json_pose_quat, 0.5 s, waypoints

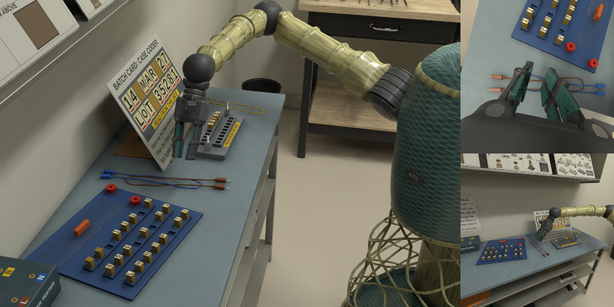R 684 -385 107, 40 33 -85, 64 -77 0, 26. Base. Camera 1294 830 939, -45 -72 -52, -85 53 1
{"arm": {"position": [0.684, -0.385, 0.107], "rotation": [0.092, -0.905, -0.328, -0.253], "gripper": 0.026}, "base": [0.000, 0.000, 0.000]}

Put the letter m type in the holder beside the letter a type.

{"arm": {"position": [0.818, -0.248, 0.105], "rotation": [0.085, -0.914, -0.298, -0.263], "gripper": 0.027}}
